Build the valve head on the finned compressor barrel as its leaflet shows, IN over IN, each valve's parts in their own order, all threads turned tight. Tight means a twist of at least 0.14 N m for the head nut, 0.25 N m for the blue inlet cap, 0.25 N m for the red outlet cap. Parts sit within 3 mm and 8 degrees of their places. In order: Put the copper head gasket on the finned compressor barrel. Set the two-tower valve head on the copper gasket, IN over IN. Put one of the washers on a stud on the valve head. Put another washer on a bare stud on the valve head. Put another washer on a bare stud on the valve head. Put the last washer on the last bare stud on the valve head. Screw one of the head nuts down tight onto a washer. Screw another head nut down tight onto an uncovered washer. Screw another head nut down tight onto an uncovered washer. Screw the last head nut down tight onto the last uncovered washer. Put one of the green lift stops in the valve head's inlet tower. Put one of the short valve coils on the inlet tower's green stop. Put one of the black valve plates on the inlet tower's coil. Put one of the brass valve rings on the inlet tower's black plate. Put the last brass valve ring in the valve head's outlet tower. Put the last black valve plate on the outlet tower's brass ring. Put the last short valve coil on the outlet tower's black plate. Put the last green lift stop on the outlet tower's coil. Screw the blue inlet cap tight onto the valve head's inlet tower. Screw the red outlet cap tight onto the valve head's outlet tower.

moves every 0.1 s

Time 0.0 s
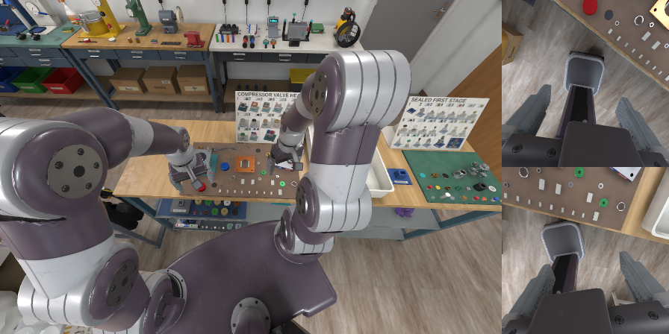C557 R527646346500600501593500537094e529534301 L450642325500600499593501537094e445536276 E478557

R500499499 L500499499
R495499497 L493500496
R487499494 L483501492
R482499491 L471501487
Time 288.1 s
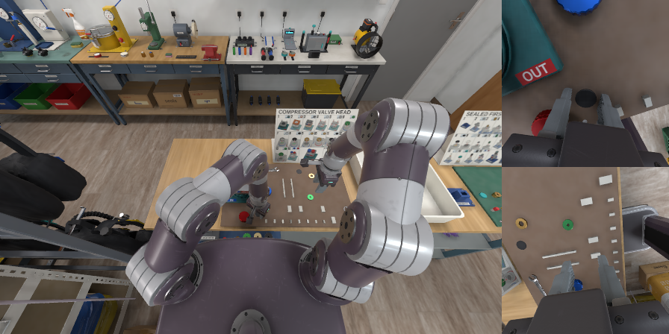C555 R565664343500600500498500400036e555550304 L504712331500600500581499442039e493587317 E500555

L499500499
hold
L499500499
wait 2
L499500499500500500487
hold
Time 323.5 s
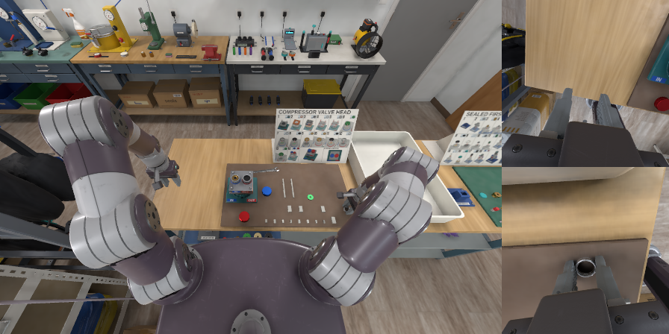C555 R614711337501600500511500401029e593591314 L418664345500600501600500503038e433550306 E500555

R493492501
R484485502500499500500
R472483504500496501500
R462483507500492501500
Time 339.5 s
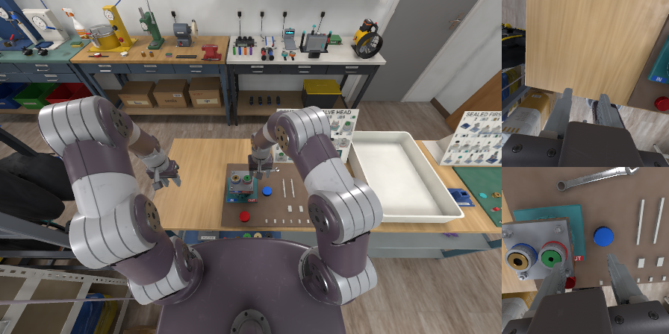C555 R509675362500600501600500508060e524565319 L418664345500600501600499503038e434550306 E500555

R537528496499506499500
R524539497500505499500
R512544498500505500500
R505540498
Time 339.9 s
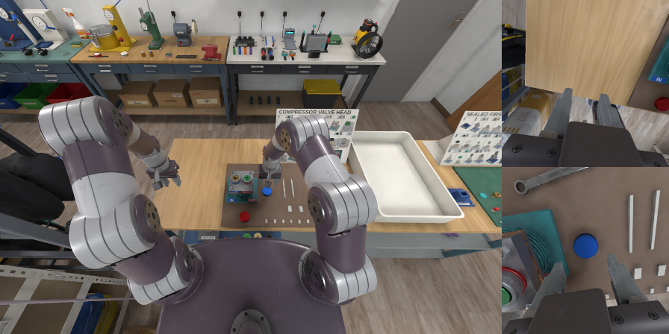C555 R518693361500600499600500500060e528574325 L418664345500600501600500503038e434550305 E500555

R501531499501502499500
R500517498
R500505498
hold
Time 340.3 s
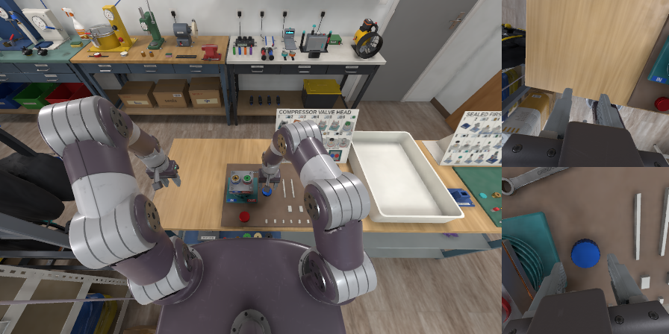C555 R518699361501600500600499499060e527581328 L418664344500600501600500503038e434550305 E500555

hold
R501508499500500501500
R501516499
R501515499
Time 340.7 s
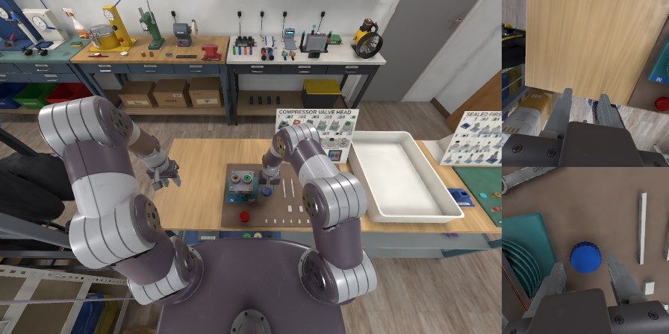C555 R518704361500600500600500499060e527584329 L418664345500600501600500503038e434550306 E500555

R501512499
R501509499
R501508499
R501505499
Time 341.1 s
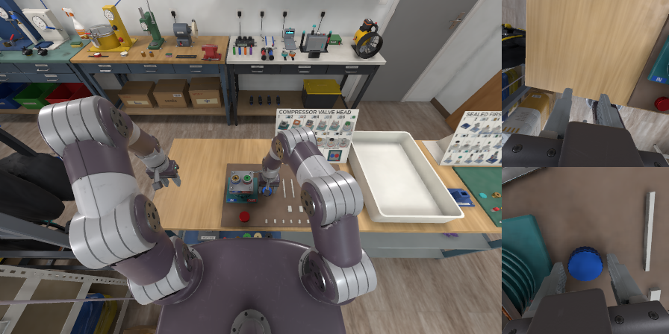C555 R518708361500600500600500499060e527588330 L418664345500600501600500503038e434550305 E500555

R500503499
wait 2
R501499499
hold
R501499499500500500480
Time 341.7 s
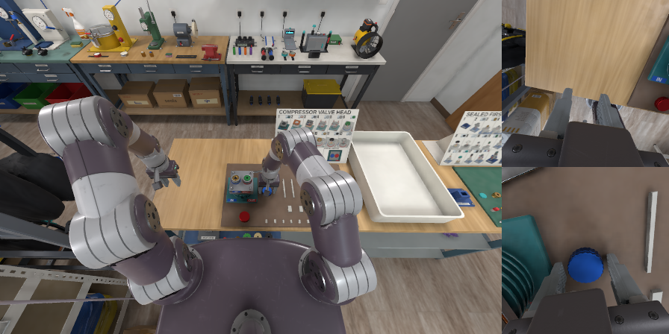C555 R518709361500600500600500499060e527589330 L418664345500600501600500503038e434550305 E500555

hold
hold
hold
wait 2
R501488499500496500500
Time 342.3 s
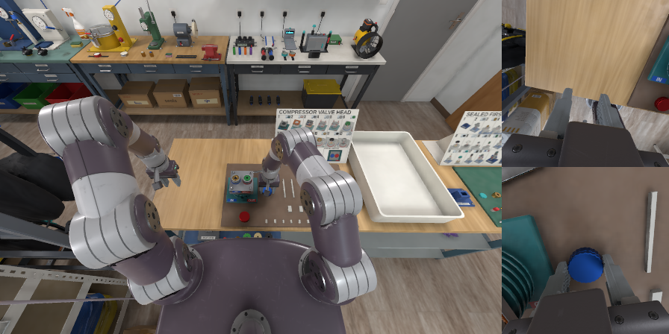C555 R518709361500600500600500499049e527589330 L418664345500600501600500503038e434550305 E500555

R501477499500489500500
R500470499500476500500
R500467499500463501500
R500467499500457501500
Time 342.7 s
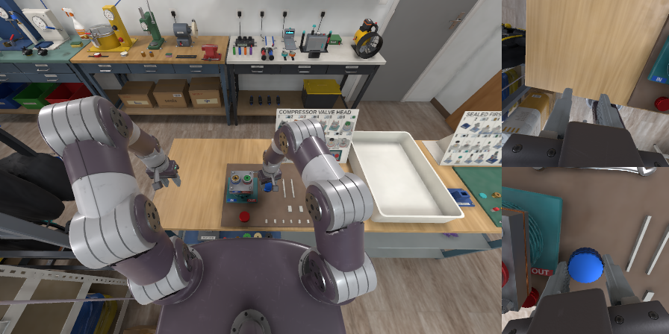C555 R518695361499600501591501541049e528579327 L418664345500600501600500503038e434550306 E500555

R500470499500455500500
R499472499499454499500
R496474500499455500500
R492476500500455500500
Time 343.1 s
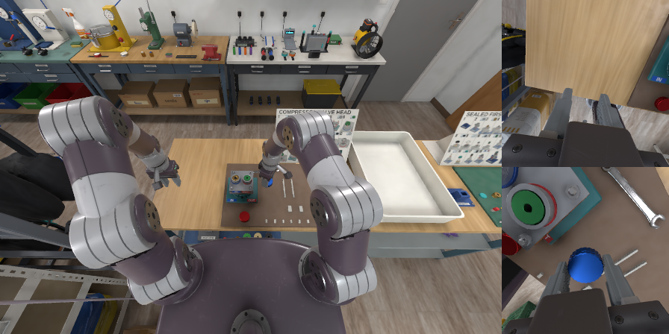C555 R516683361500600500543500590049e528570323 L418664345500600501600500503038e434550306 E500555

R489477500500454500500
R485481500500454500500
R482485500500455501500
R479489501500456501500
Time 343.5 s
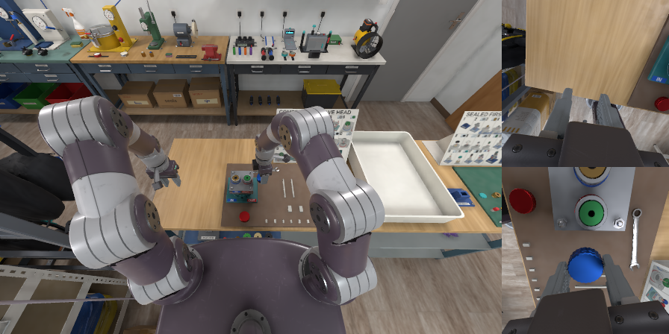C555 R509676362500600500474500597049e525565319 L418664345500600501600500503038e434550306 E500555

R476492502500455500500
R476496501500455500500
R475498501500455501500
R473499501500455501500
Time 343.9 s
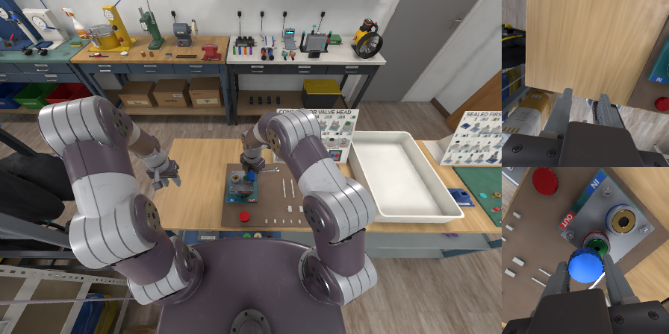C555 R497674363501600500418501557049e519566319 L418664345500600501600500503038e434550306 E500555

R472500501500456501500
R470500502500458501500
R469499502500462501500
R473499501500475501500
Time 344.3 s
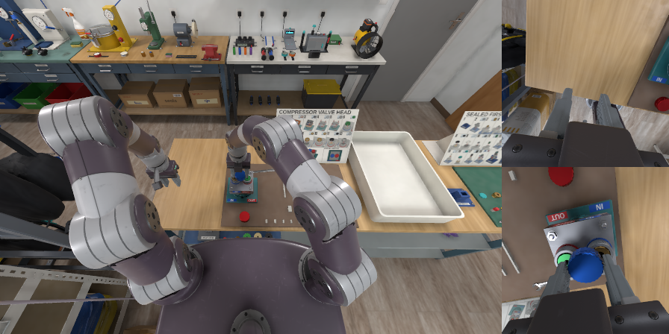C555 R484674364501600499400501500049e512571319 L418664345500600501600500503038e434550305 E500555

R480499501501489501500
R490499500
R498499499500500501500
hold
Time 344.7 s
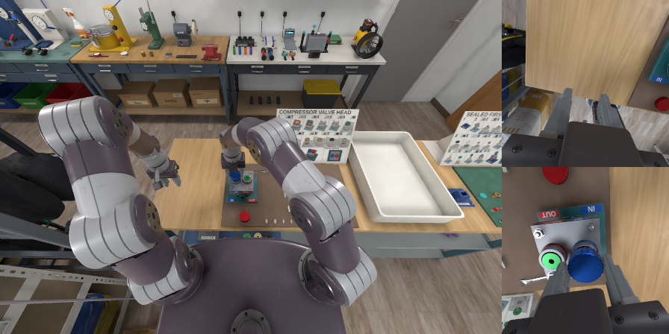C555 R479675364500600500400500495049e509573319 L418664345500600501600500503038e434550306 E500555

hold
R501502498
R501505498
R501505498
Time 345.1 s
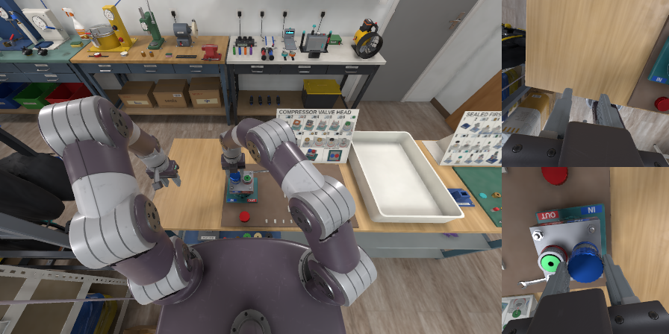C555 R479676364500600500400500495049e509573319 L418664345500600501600500503038e434550306 E500555

R501504499
R502505499
R502505499
hold
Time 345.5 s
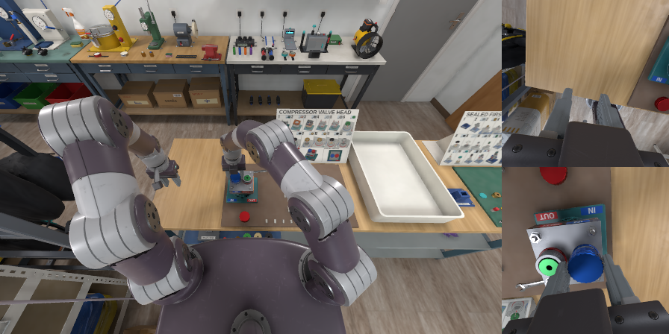C555 R479678364500600500400500495049e509575320 L418664345500600501600500503038e434550306 E500555

R501500499
hold
hold
R501500499501523500500
R502499499501546500500
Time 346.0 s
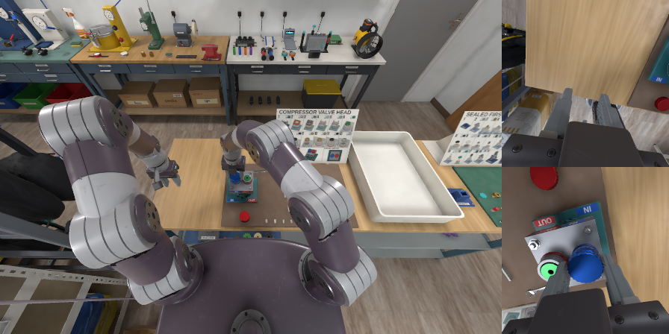C555 R479678364500600500402500519049e508575320 L418664345500600501600500503038e434550306 E500555

R502499499500553499500
R502499499500553499500
R502499499500554499500
R502499499500554499500
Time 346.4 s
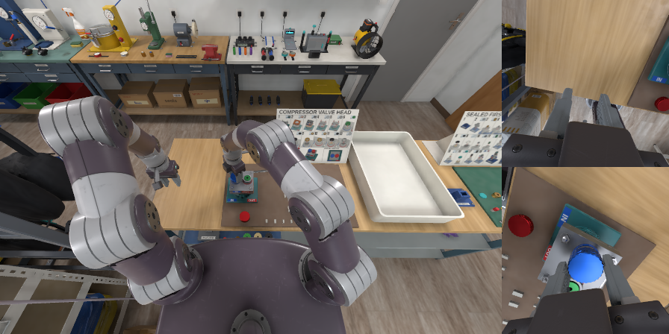C555 R480678363500600500439500579049e509575320 L418664345500600501600500503038e434550306 E500555

R502499499500554499500
R502499499500554499500
R502499499499554500500
R502499499499554500500
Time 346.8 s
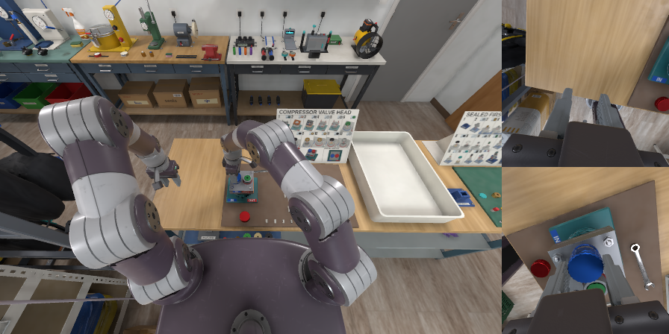C555 R480679364500600500527500596049e509575320 L418664345500600501600500503038e434550306 E500555

R502499499499554500500
R502499498500554500500
R501499498499554500500
R501499498499553500500
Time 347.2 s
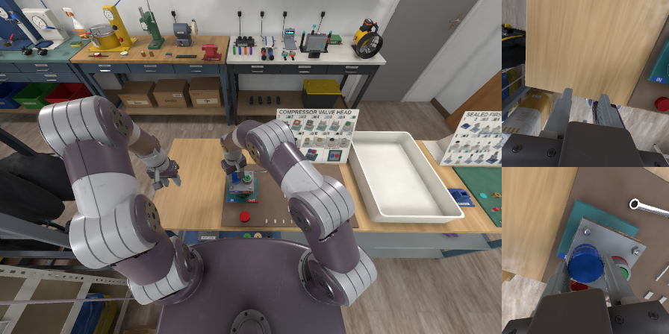C555 R480679363500600500589500545049e509575319 L418664345500600501600500503038e434550305 E500555

R501499498500554500500
R501499499500554500500
R501499499500554500500
R501499499500553500500
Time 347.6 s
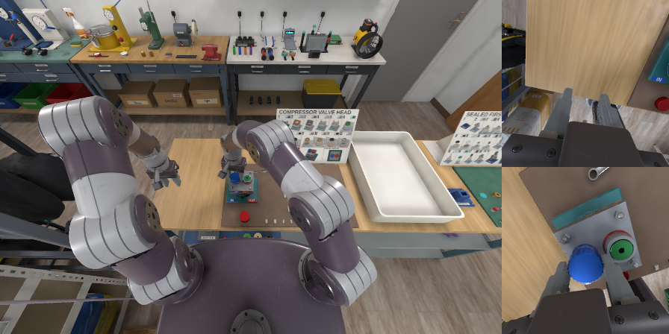C555 R479679363499600500594501465049e509575320 L418664345500600501600500503038e434550305 E500555

R501499499500554499500
R501499499500553499500
R501499499499554499500
R501499499499553499500
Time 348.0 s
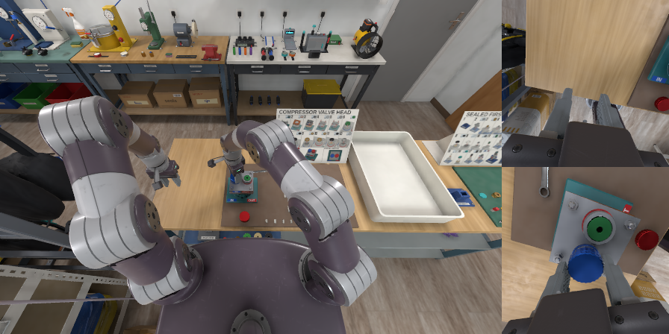C555 R479679364500600501538501407049e508575320 L418664345500600501600500503038e434550306 E500555

R501499499499554499500
R501499499499554499500
R501499499499554499500
R501499499500549500500
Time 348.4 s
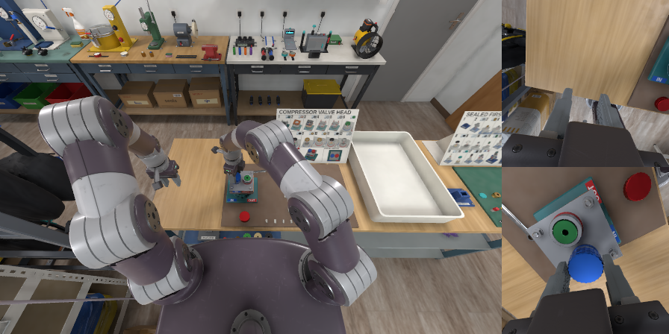C555 R479679363501600500458501409049e508575320 L418664345500600501600500503038e434550306 E500555

R501499499500530500500
hold
R501499499500501501500
hold
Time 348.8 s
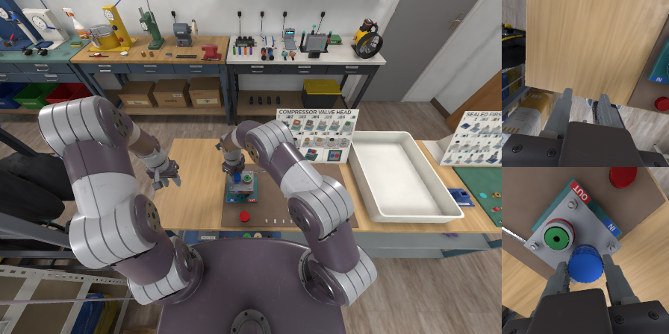C555 R479679363500600500443500418049e508575320 L418664345500600501600500503038e434550306 E500555

hold
R501499499500495500510
R501499499500486501505
R501499499500469501500
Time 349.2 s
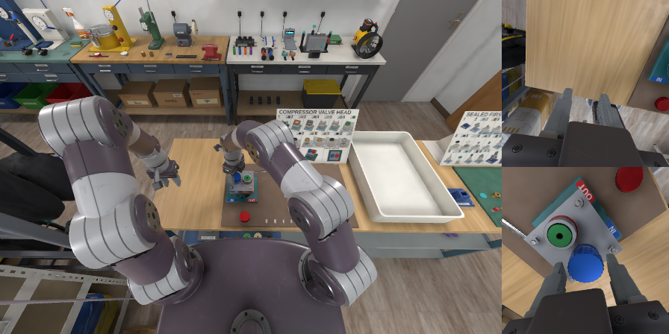C555 R479679363500600500457500410054e508575320 L418664345500600501600500503038e434550306 E500555

R502499498500454500500
R501499498500447500500
R501499499500446501500
R501499499499446501500
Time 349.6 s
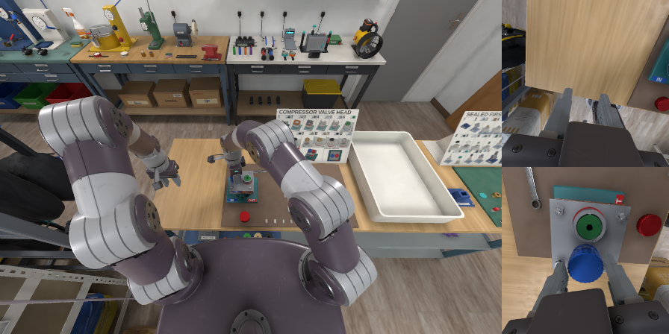C555 R479679363500600500535500406054e509575320 L418664345500600501600500503038e434550306 E500555

R501499499499446500500
R501499499500447500500
R501499499500446501500
R501499499500446501500
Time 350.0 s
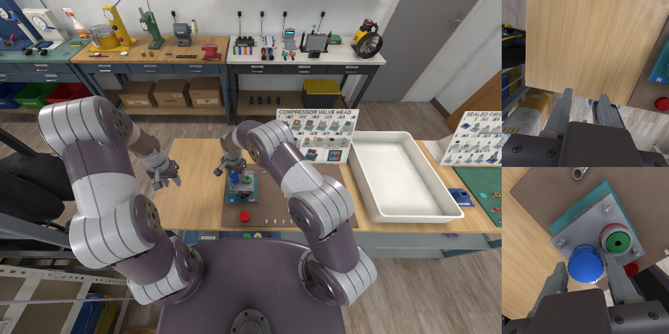C555 R479679363500600500593500463054e509575320 L418664345500600501600500503038e434550306 E500555

R501499499500447500500
R501499499500446500500
R501499499500445501500
R502500499500446501500
